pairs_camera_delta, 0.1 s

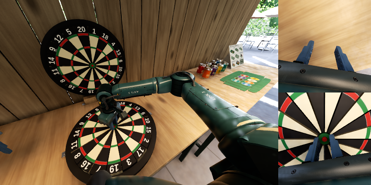R -133 172 487, 0 81 59, -33 55 -76, 24. L -468 222 299, 0 82 58, -9 57 -81, 52. Base. Camera 1274, 0 -81 -58

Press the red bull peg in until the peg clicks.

R: position x=+0 y=-6 z=-4 grip=-24 | base forward=+0 left=+0 turn_left=+0.0
